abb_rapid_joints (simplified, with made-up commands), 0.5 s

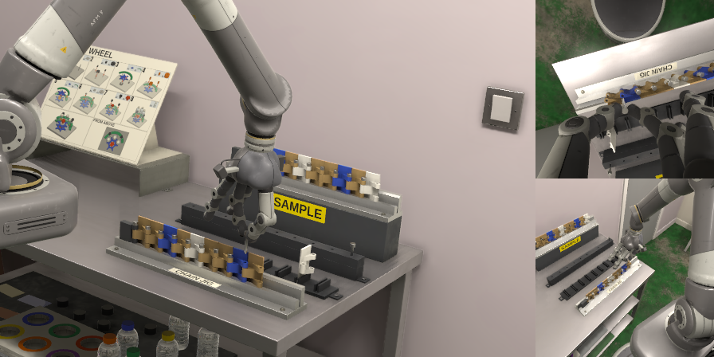R joints 28 29 14 115 -14 45 -111, 527 -118 148, 0 9 -100, 8 99 9, 6, tips 0 -16 175, 30 98 175, 0 14 178, -30 102 174. Torso joints 865. Base. Camera -623 -1369 775, 66 69 -29, 74 -67 8
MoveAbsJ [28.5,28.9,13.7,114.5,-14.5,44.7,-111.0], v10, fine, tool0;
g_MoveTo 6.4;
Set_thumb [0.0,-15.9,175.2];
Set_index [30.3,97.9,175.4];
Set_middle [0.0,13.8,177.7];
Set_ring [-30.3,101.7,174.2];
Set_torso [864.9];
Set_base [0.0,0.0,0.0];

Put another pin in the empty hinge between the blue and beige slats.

MoveAbsJ [28.2,31.1,13.4,114.7,-14.2,41.9,-109.9], v40, fine, tool0;
g_MoveTo 0.0;
Set_thumb [0.0,-7.5,171.6];
Set_index [30.3,98.1,175.3];
Set_middle [0.0,-1.1,171.8];
Set_ring [-30.3,108.3,169.8];
